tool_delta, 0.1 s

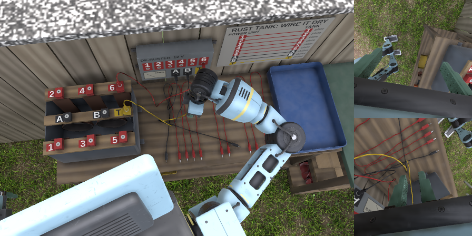R 59 1017 369, -14 99 -8, -13 -10 -99, 22. L -522 974 -2, 1 100 0, -9 0 100, 110. Base. Camera 2075, 1 95 32, 100 -1 0

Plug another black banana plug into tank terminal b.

R552502532500519505500 L500500500 B500500500
